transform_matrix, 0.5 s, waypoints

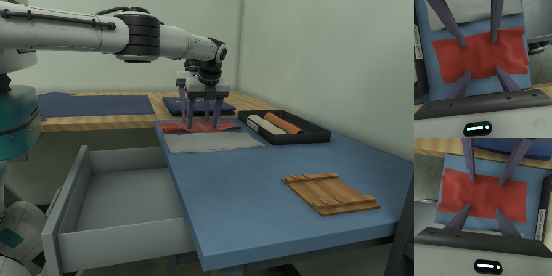R 601 98 845, 4 38 -93, 99 -12 -1, 75. L 612 194 844, -3 -25 -97, -99 13 0, 75. Base. Camera 274 -734 1087, 37 88 -31, 93 -38 3
right matrix: 0.116 0.993 0.036 0.601 0.919 -0.121 0.376 0.098 0.378 -0.011 -0.926 0.845; gripper: 0.075
left matrix: -0.126 -0.991 -0.035 0.612 -0.958 0.131 -0.254 0.194 0.257 0.002 -0.967 0.844; gripper: 0.075
base: 0.000 0.000 0.000

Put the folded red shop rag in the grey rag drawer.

right matrix: 0.115 0.993 0.038 0.601 0.920 -0.121 0.372 0.098 0.374 -0.008 -0.927 0.844; gripper: 0.090
left matrix: -0.118 -0.993 -0.033 0.612 -0.959 0.122 -0.254 0.194 0.257 0.002 -0.967 0.844; gripper: 0.090
